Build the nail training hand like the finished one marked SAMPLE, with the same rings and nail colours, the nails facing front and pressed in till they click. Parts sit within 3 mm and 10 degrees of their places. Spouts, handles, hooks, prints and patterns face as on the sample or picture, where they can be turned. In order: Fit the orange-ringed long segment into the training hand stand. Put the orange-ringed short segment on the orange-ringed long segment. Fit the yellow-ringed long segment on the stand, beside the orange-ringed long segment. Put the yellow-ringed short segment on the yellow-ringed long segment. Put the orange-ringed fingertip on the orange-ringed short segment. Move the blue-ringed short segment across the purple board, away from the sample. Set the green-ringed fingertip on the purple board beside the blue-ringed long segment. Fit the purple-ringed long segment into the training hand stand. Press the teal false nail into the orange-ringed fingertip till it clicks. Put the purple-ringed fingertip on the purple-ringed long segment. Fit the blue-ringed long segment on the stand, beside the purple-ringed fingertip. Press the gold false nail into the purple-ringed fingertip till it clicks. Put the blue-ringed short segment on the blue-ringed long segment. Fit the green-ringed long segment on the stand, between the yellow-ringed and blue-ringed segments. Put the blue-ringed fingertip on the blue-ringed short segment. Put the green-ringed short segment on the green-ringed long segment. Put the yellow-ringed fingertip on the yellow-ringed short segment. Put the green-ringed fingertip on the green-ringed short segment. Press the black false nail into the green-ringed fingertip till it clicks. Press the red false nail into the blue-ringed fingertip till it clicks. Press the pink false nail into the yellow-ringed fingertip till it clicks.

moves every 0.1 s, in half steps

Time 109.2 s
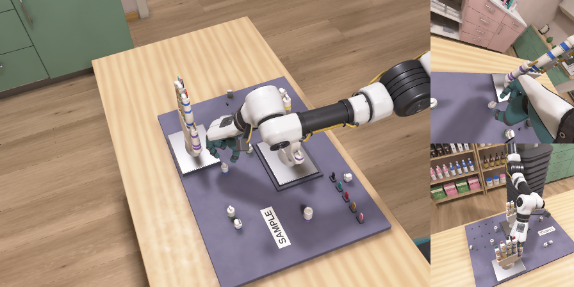C549 R482717422501600500406501535017t515524625i515569626m506544574r490540566l479539559e586668423

R500504500502502502500
hold
hold
hold
hold
hold
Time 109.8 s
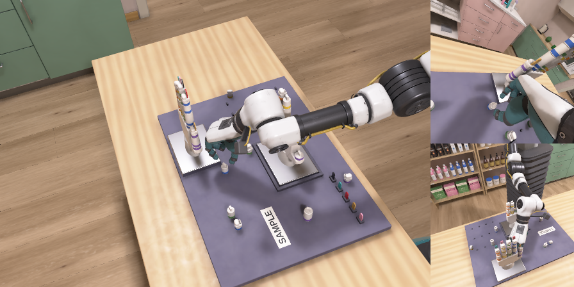C549 R482718422500600500407500536017t515524625i515569626m506544574r490540566l479539559e586668422

hold
R502494500
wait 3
R502508500
R502520500500498500500
R504528501
R504526501
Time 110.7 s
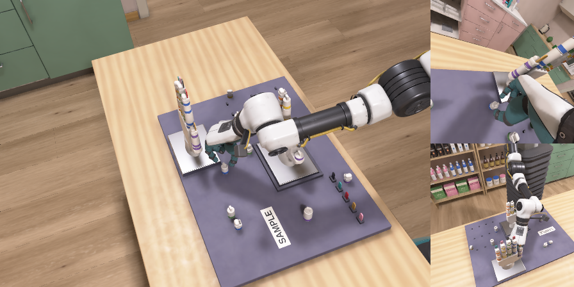C549 R481722423500600500406500535017t515524625i515569626m506544574r490540566l479539559e585667421

R504520499
R504512499
hold
R502498500
hold
